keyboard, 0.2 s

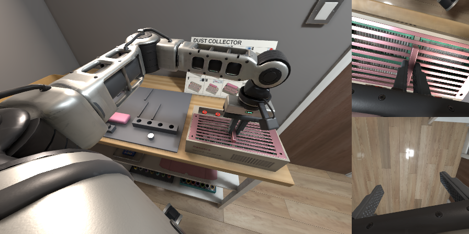R 598 132 -89, 0 100 0, -4 0 100, 110. L 195 309 258, 1 100 5, -97 0 25, 11. Base. Head 37 44. Camera 1222, 0 69 72, 100 0 0

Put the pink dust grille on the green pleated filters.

L> f2 k1 x11
